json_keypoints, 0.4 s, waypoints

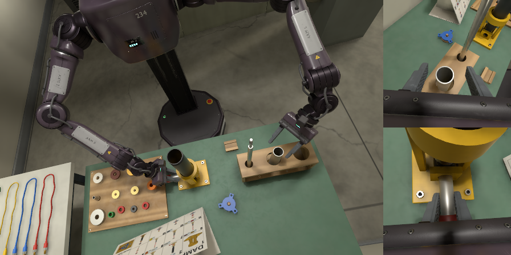R 541 -96 736, 22 54 -81, 97 -10 21, 24. L 608 345 943, 31 -67 -67, -91 -41 0, 66. Base. Camera 816 133 1745, -44 -8 -89, 25 95 -21
{"right": {"points": [514.0, -161.3, 833.5, 519.5, -93.8, 732.0, 562.2, -98.0, 741.0]}, "left": {"points": [571.3, 425.4, 1023.6, 569.2, 326.7, 943.0, 647.3, 362.3, 943.2]}, "base": [0.0, 0.0, 0.000]}

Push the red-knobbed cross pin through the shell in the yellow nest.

{"right": {"points": [514.1, -152.1, 833.6, 531.8, -84.2, 735.7, 551.3, -86.2, 740.0]}, "left": {"points": [571.2, 425.3, 1023.5, 569.1, 326.7, 942.8, 647.3, 362.2, 943.0]}, "base": [0.0, 0.4, 0.001]}
